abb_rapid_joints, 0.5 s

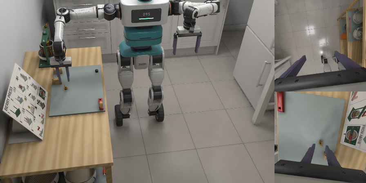R joints 60 91 -70 89 -89 79 -1, 357 -585 94, 0 0 -100, -3 -100 0, 44. L joints 114 34 -92 83 -71 103 -129, 492 181 334, 0 0 -100, 0 -100 0, 128. Torso joints 384. Base. Camera 1966 -377 1354, -74 13 -66, 16 99 1
T_ROB_R: MoveAbsJ [59.7,91.3,-70.3,88.6,-88.9,79.4,-1.1], vmax, fine, tool0;
T_ROB_R: g_MoveTo 44.4;
T_ROB_L: MoveAbsJ [114.2,33.7,-92.2,83.3,-71.1,103.3,-128.5], vmax, fine, tool0;
T_ROB_L: g_MoveTo 128.0;
Set_torso [383.9];
Set_base [0.0,0.0,0.0];

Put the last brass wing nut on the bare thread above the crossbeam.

T_ROB_R: MoveAbsJ [56.9,90.0,-72.3,86.9,-89.0,74.7,-1.6], vmax, fine, tool0;
Set_base [0.3,0.0,0.0];
